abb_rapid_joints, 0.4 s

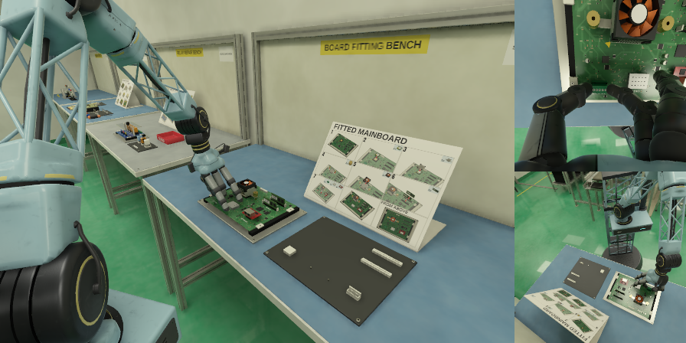R joints -29 30 -24 112 5 34 127, 689 58 50, 12 -15 -98, -54 -84 5, 22, tips 0 -25 176, 30 96 176, 0 21 178, -30 100 175. Torso joints 446. Base. Camera -105 -378 527, 86 30 -41, 31 -95 -5
MoveAbsJ [-28.7,30.4,-24.3,112.0,4.9,33.9,126.9], vmax, fine, tool0;
g_MoveTo 21.9;
Set_thumb [0.0,-24.7,175.6];
Set_index [30.3,95.8,175.9];
Set_middle [0.0,20.5,177.7];
Set_ring [-30.3,99.9,174.7];
Set_torso [446.1];
Set_base [0.0,0.0,0.0];

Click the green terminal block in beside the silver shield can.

MoveAbsJ [-28.8,30.3,-24.3,111.9,4.9,34.1,126.9], vmax, fine, tool0;
g_MoveTo 26.5;
Set_thumb [0.0,-28.3,174.9];
Set_index [30.3,97.5,175.8];
Set_middle [0.0,24.8,176.9];
Set_ring [-30.3,100.9,174.2];
Set_base [-0.1,0.0,0.0];
